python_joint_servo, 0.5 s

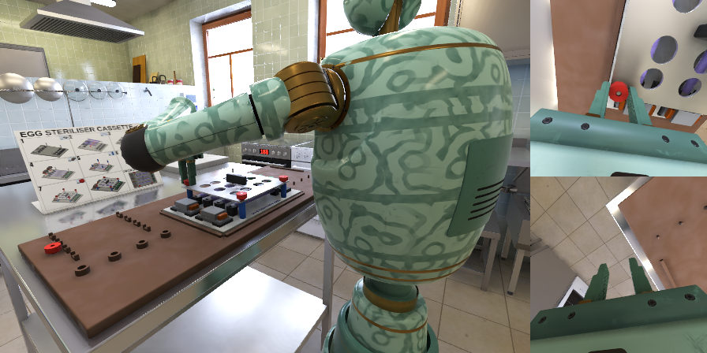R joints 113 53 -106 90 -114 105 2, 519 -336 164, 0 0 -100, 0 100 0, 34. L joints 66 55 -52 98 122 -131 -166, 489 342 103, 0 0 -100, -94 -35 0, 29. Torso joints 339. Base. Camera -316 561 323, 82 -51 -26, -54 -84 -3
right.servo_j([1.974, 0.932, -1.858, 1.565, -1.982, 1.833, 0.029])
right.gripper.move(0.034)
left.servo_j([1.159, 0.956, -0.906, 1.710, 2.137, -2.293, -2.898])
left.gripper.move(0.029)
torso.move(0.339)
base.move(0.000, 0.000, 0.000)

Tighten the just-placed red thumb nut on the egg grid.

left.servo_j([1.271, 0.999, -1.072, 1.712, 2.124, -2.158, -2.015])
left.gripper.move(0.044)
